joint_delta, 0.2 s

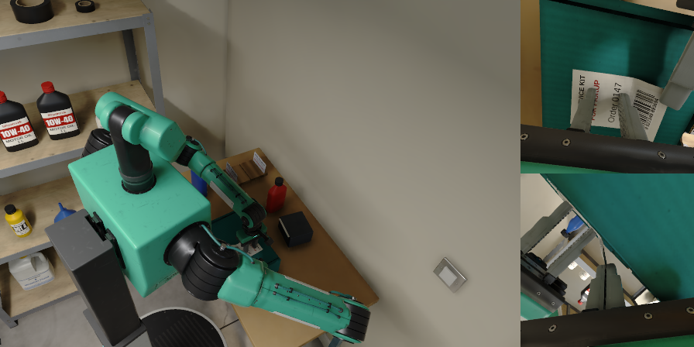R joints 57 45 -126 104 -128 -31 -70, 352 -67 119, 13 96 -23, -53 -13 -84, 0. L joints 55 13 -96 97 54 -82 -12, 420 -48 106, 0 0 -100, -98 17 0, 28. Torso joints 847. Base. Camera -199 -615 1406, 51 46 -72, 73 -68 8

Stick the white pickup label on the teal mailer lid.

R500500501502501502500514 L495498498488504506492501 T499 B500500500
